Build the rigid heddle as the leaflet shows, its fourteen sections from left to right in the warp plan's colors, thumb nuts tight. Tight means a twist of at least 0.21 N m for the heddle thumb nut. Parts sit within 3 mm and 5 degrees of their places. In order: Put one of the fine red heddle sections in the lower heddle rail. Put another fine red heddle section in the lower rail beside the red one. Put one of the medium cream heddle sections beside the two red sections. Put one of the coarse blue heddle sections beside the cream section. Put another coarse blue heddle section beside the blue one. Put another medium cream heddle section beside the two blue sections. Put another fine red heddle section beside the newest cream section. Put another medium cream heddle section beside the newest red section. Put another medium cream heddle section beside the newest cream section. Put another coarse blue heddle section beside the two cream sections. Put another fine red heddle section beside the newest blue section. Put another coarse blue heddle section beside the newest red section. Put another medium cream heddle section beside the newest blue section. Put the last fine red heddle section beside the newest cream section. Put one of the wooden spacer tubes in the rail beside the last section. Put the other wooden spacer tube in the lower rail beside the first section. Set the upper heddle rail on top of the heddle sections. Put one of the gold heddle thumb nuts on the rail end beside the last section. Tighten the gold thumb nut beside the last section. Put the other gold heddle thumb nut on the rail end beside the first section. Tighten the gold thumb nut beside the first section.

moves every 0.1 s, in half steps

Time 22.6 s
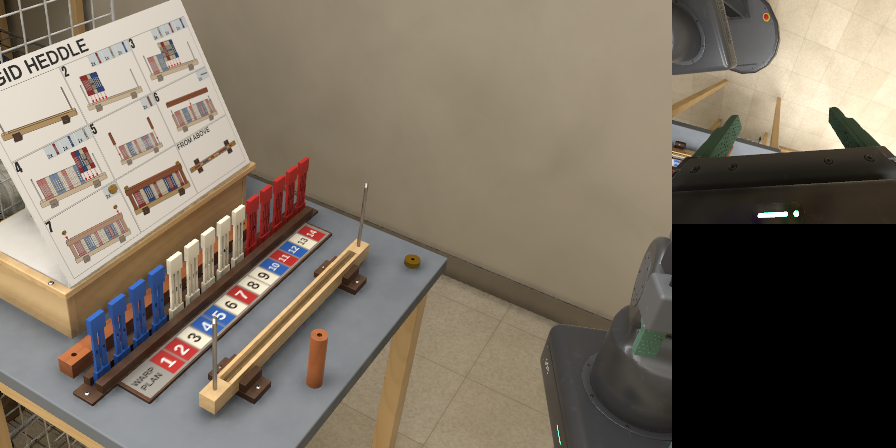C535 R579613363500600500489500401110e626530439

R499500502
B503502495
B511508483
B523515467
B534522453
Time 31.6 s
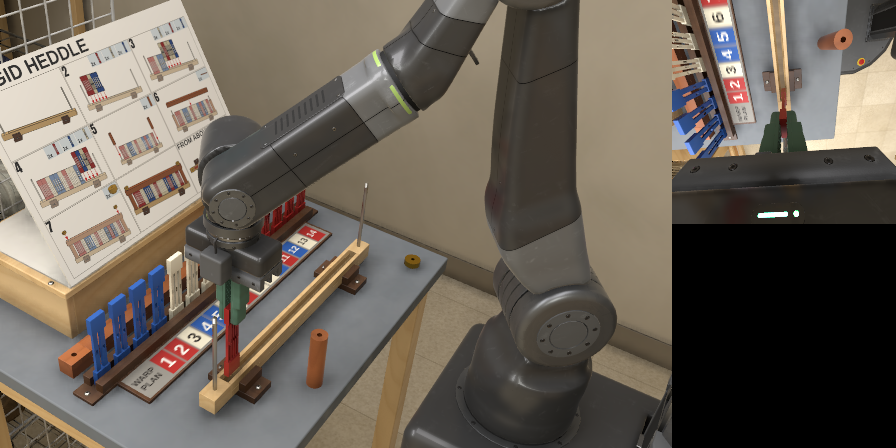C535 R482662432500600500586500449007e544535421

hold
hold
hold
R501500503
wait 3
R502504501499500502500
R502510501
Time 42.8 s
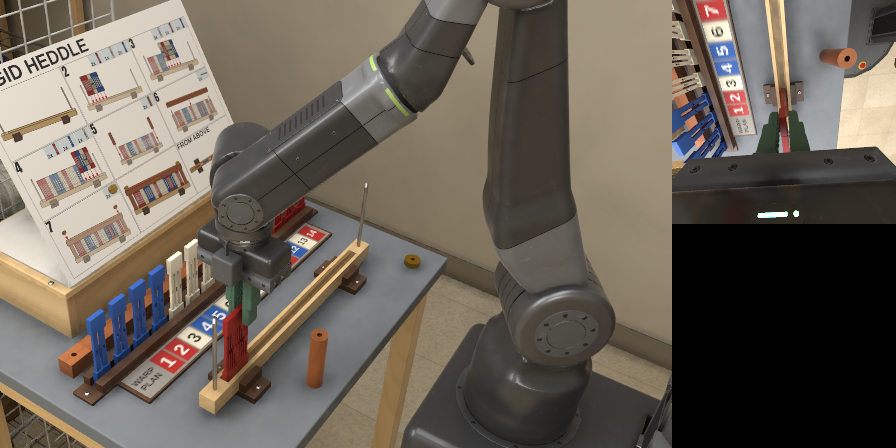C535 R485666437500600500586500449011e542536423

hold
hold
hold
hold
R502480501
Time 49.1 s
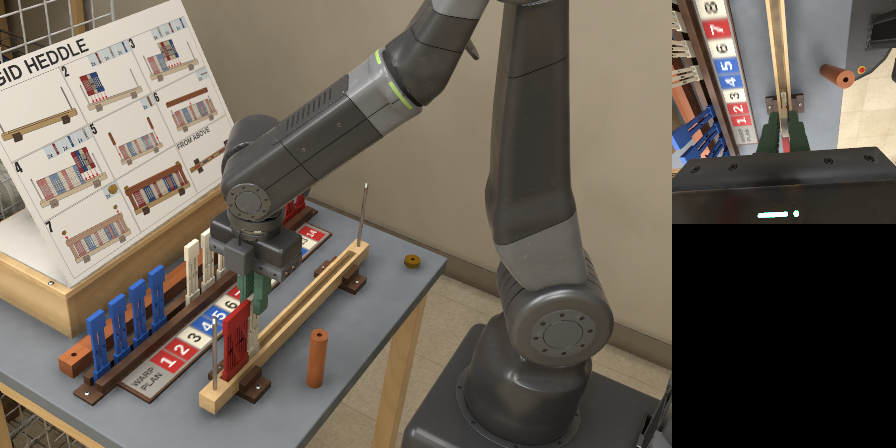C535 R488666443501600500586500449011e543536425

R503480499
R503462499
R502454501499500502500
R496458500499500502511
R468474493
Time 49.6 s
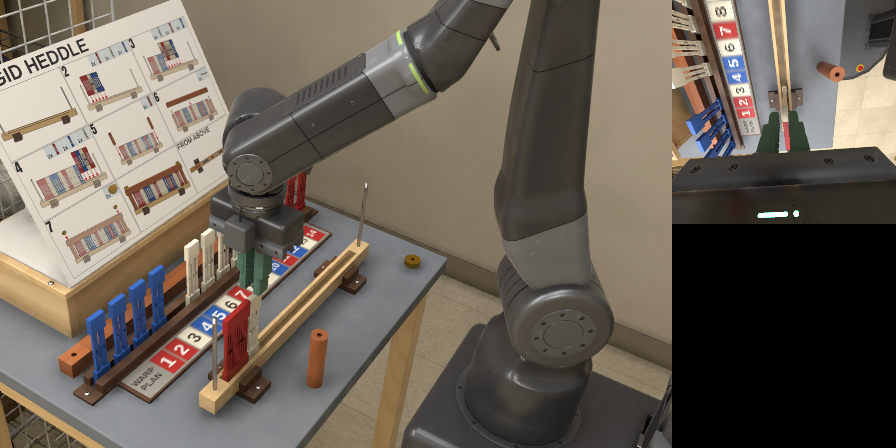C535 R488658443500600500586500449011e551534425

R437490486
R412504482
R404506482
R400506481
R400506481
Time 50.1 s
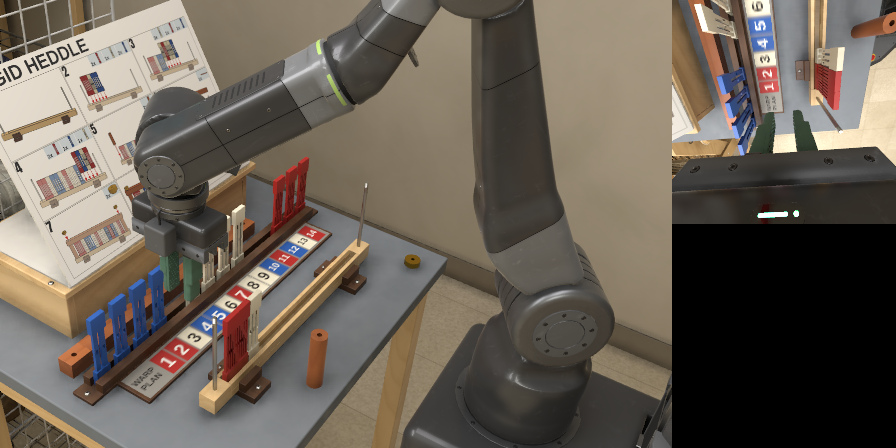C535 R462658438500600500586500449022e535539423

R402506481
R404506481
R417508482
R433516486
R459530493
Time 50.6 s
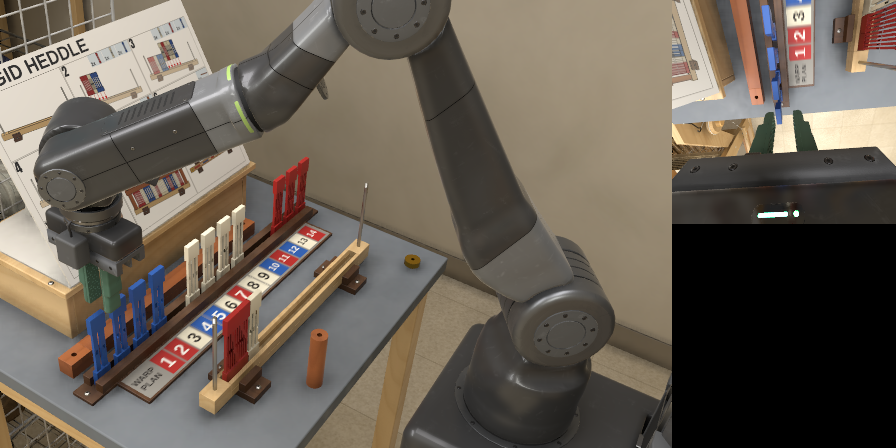C535 R440661433500600500586500449022e517549421

R481544497
R496546500
R500538500
R503520499
hold
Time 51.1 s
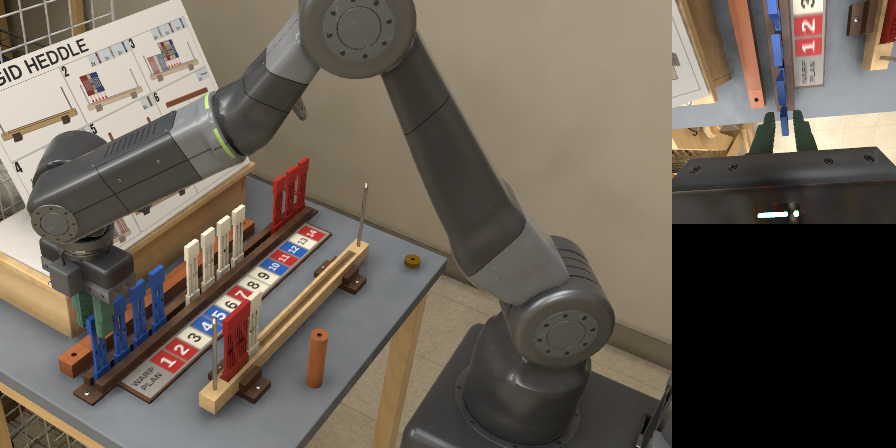C535 R438671433500600500586500449022e510554420

hold
hold
R502500501500500500478
hold
hold
hold
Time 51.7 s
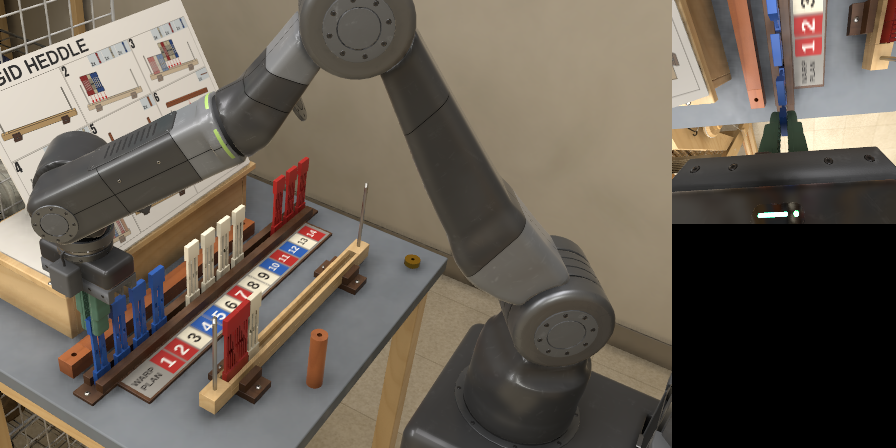C535 R438671433500600500586500449008e510554420

hold
R504498502
R504494502
R502476501
R504456500
R512448495
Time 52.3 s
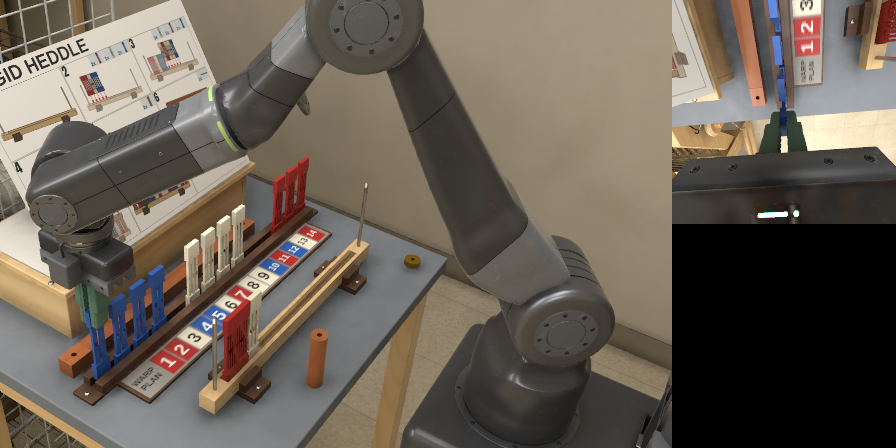C535 R438666433500600500586500449007e512552421

R523452489
R546468490
R567484496
R584492520
R594496545
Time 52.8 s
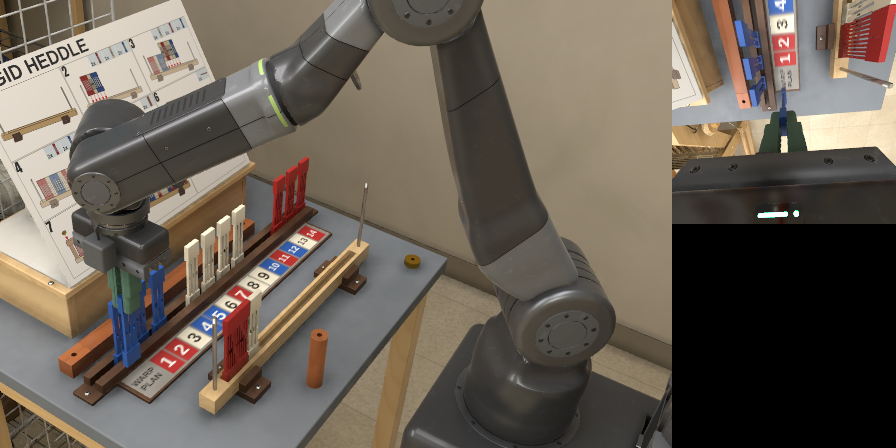C535 R452659433500600500586500449007e525544421

R596498562
R594498566
R594498566
R593500561
R588504538
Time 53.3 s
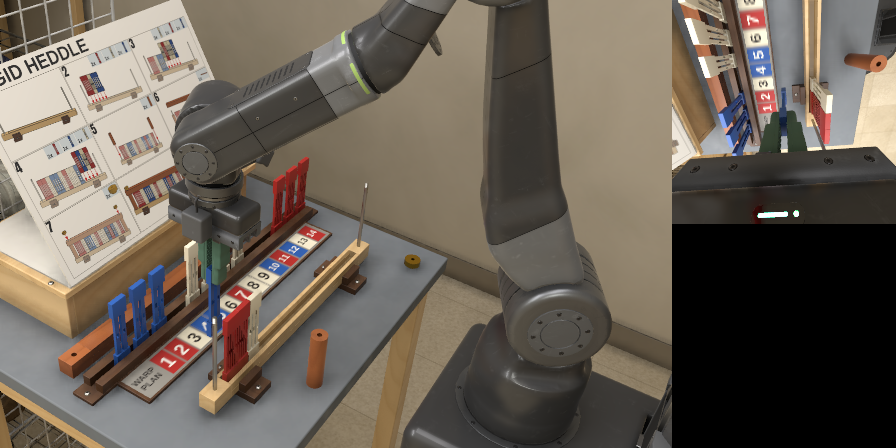C535 R477659449499600499586500449007e541537427

R582508510
R565510491
R545508482
R524504488
hold
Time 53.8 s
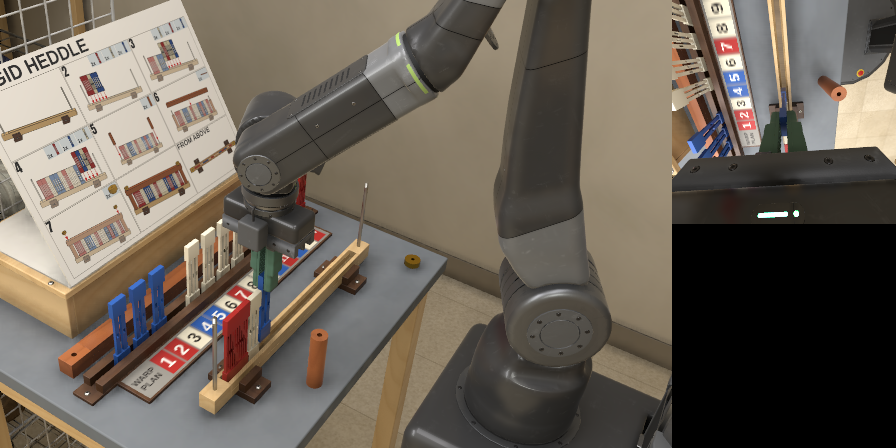C535 R491661449500600500586500449007e550534427

hold
hold
hold
R500506500
R500514500
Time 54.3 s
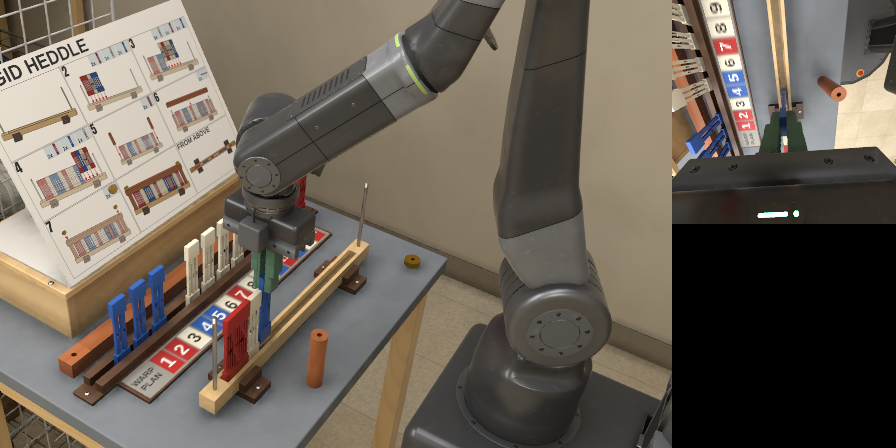C535 R491662449500600500586500449007e549534427

R499518497
R499518497
R501514498
R501508498500500500510
R501504498500500500504
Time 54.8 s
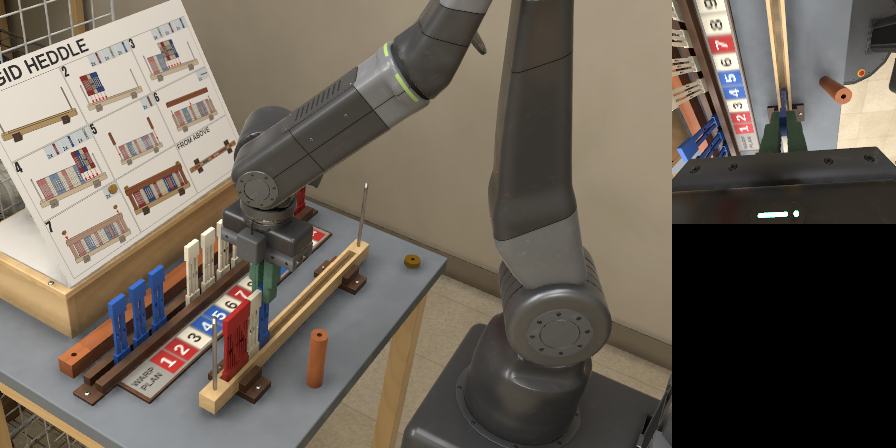C535 R491666448500600500586500449007e545535427

hold
R502500501
hold
hold
hold
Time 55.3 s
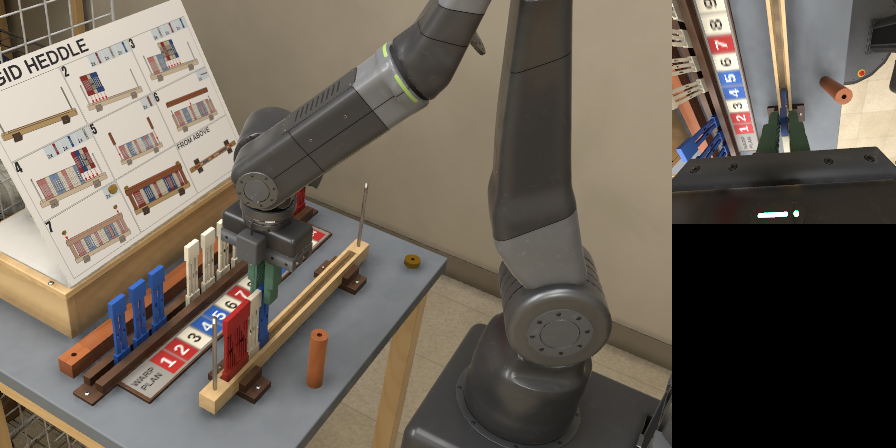C535 R491666448500600500586500449011e545535427

hold
hold
hold
hold
R502478501
R502456501
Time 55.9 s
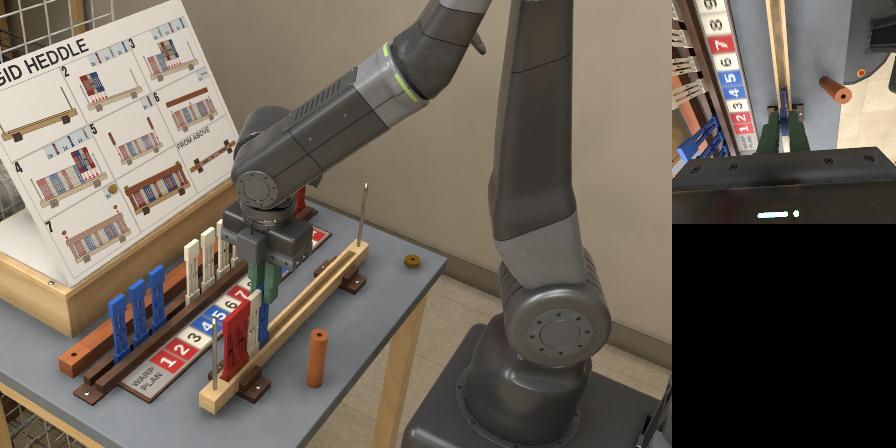C535 R491665448500600500586500449011e546535427

R503450499
R495460497500500500511
R454480493
R412498489
R391506485
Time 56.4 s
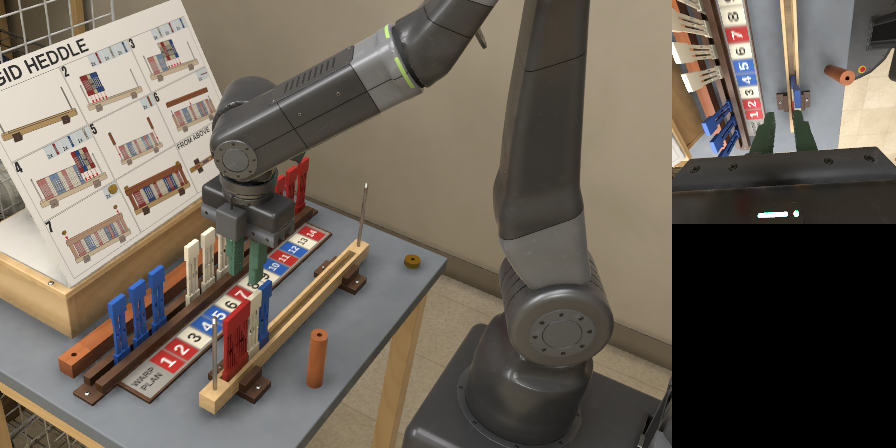C535 R485656447500600500586500449022e546535426

R389508484
R389506484
R391508485
R400508485
R414512488
